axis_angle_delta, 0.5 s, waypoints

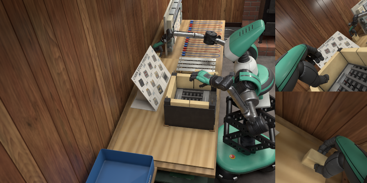R 749 -254 80, 0 12 -99, 100 -2 0, 26, tips 15 24 124, 23 66 125, 7 66 125, -9 40 61, -21 40 55. L 360 361 316, 47 -33 -82, -68 46 -58, 42, tips 15 -18 125, 22 -75 126, 4 -75 125, -13 -76 122, -28 -77 109. Base. Camera 251 1697 1360, 27 -73 -63, -96 -26 -11

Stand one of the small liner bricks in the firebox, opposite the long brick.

right position: 0.0 0.0 1.8; gripper: 1.2; thumb: 0.2 2.2 -0.7; index: -0.2 -1.3 -0.4; middle: -0.1 -1.0 -0.4; ring: -0.1 0.1 -0.4; little: 0.0 0.1 -0.3
left position: 0.0 0.0 0.0; thumb: 0.0 0.0 0.0; index: 0.0 0.0 0.0; middle: 0.0 0.0 0.0; ring: 0.0 0.0 0.0; little: 0.0 0.0 0.0
base: 0.0 0.0 0.0
